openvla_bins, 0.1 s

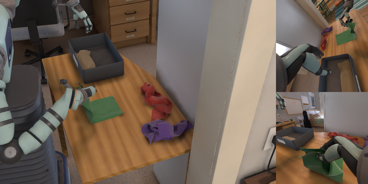R -230 2 1521, -33 9 94, 89 -30 34, 0, tips 12 32 104, 17 43 105, 4 43 105. L -267 -302 1668, 0 78 63, -83 -35 43, 50, tips 12 -8 105, 18 -71 105, 3 -71 105. Base. Camera 1877, 0 -78 -63

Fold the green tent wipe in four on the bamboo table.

135 127 131 123 121 136 0 128 128 128 128 128 128 128 128 128 128 128 128 128 128 128 158 128 128 128 128 128 128 128 128 128 128 128 128
